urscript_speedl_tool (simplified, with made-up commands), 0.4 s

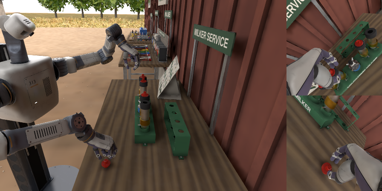R -159 579 595, -1 100 0, 96 1 29, 28, tips 15 25 125, 24 68 125, 6 69 125, -10 40 66, -21 39 59. L -65 304 1025, 0 100 0, -97 0 23, 25, tips 15 -26 124, 24 -67 125, 7 -67 125, -10 -40 66, -21 -39 60. Base. Camera 641, 1 43 90, 100 -1 0

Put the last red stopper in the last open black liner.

right: speedl(in_tool([0.000, 0.001, 0.056, -0.02, -0.01, 0.00]), a=5)
right: rq_move(180)
right: set_thumb([0.000, 0.000, 0.000])
right: set_index([0.000, 0.000, 0.000])
right: set_middle([0.000, 0.000, 0.000])
right: set_ring([0.000, 0.000, 0.000])
right: set_little([0.000, 0.000, 0.000])
left: speedl(in_tool([0.000, 0.000, 0.000, 0.00, 0.00, 0.00]), a=5)
left: rq_move(188)
left: set_thumb([0.000, 0.000, 0.000])
left: set_index([0.000, 0.000, 0.000])
left: set_middle([0.000, 0.000, 0.000])
left: set_ring([0.000, 0.000, 0.000])
left: set_little([0.000, 0.000, 0.000])
set_base([0.000, 0.000, 0.000])
